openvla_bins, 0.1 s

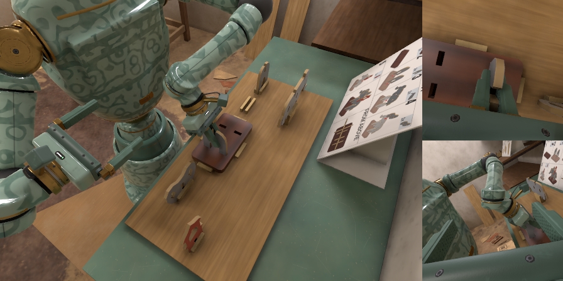R -186 -30 485, 60 -62 50, 78 61 -17, 110. L 19 2 736, 44 71 54, -53 70 -48, 9. Camera 681, -5 -59 -81

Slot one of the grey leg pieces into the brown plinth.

128 128 128 128 128 128 255 128 128 128 128 128 128 1
